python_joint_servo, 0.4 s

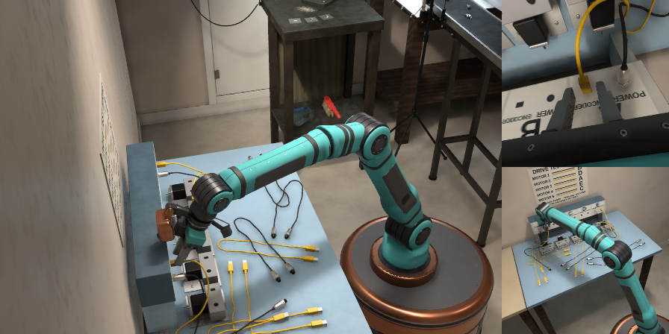R joints -18 23 66 -12 64 27, 959 243 172, 48 -5 -87, 11 99 1, 32. Base. Camera 1072 1379 1283, -22 -77 -59, -95 31 -4
arm.servo_j([-0.311, 0.409, 1.143, -0.216, 1.121, 0.468])
arm.gripper.move(0.032)
base.move(0.000, 0.000, 0.000)

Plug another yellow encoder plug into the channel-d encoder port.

arm.servo_j([-0.353, 0.340, 1.227, -0.308, 1.230, 0.894])
